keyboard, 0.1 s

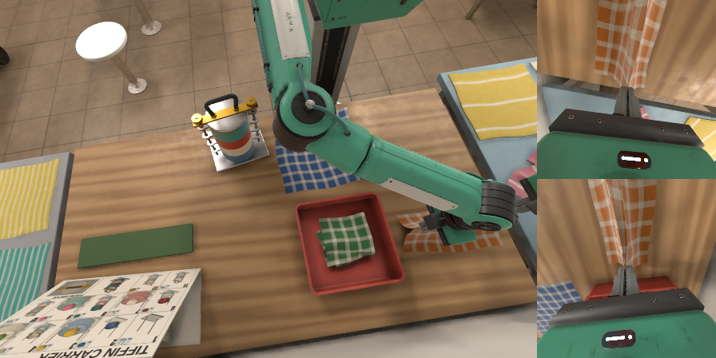R 368 665 114, 0 100 0, 19 0 -98, 2. L 600 664 156, 0 100 0, -19 0 98, 2. Base. Camera 763, -6 93 36, 100 6 0

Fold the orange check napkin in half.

R> r9 w3 x2 L> a1 r9 w3 x2
